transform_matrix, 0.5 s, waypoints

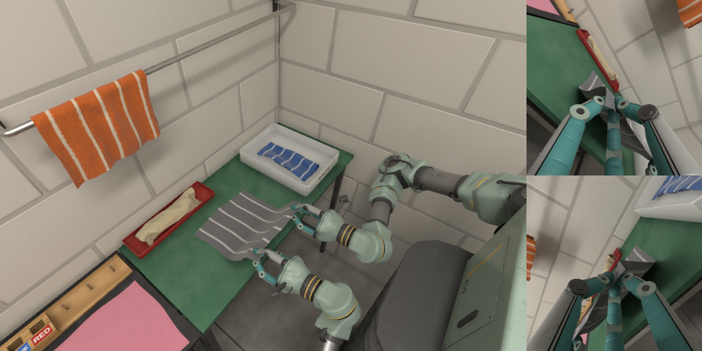R 516 -106 934, 99 -1 -12, -12 0 -99, 0, tips 0 -8 148, 5 5 149, -6 4 148. L 517 76 933, 99 0 -12, 12 0 99, 1, tips 0 6 148, 7 -6 148, -8 -6 148. Base. Camera 260 355 1625, 44 -54 -72, -79 -61 -3
right matrix: -0.008 -0.115 0.993 0.516 -1.000 0.001 -0.008 -0.106 0.000 -0.993 -0.115 0.934; gripper: 0.000; thumb: 0.000 -0.008 0.148; index: 0.005 0.005 0.149; middle: -0.006 0.004 0.148
left matrix: 0.005 0.117 0.993 0.517 1.000 0.000 -0.005 0.076 0.000 0.993 -0.117 0.933; gripper: 0.001; thumb: 0.000 0.006 0.148; index: 0.007 -0.006 0.148; middle: -0.008 -0.006 0.148
base: 0.000 0.000 0.000

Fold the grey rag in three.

right matrix: -0.008 -0.182 0.983 0.518 -1.000 0.002 -0.007 -0.106 -0.001 -0.983 -0.182 0.984; gripper: 0.022; thumb: 0.000 0.013 0.135; index: -0.020 -0.012 0.129; middle: 0.018 -0.011 0.130
left matrix: 0.005 0.185 0.983 0.519 1.000 -0.001 -0.005 0.076 0.000 0.983 -0.185 0.982; gripper: 0.020; thumb: 0.000 -0.016 0.136; index: -0.017 0.010 0.130; middle: 0.016 0.010 0.131
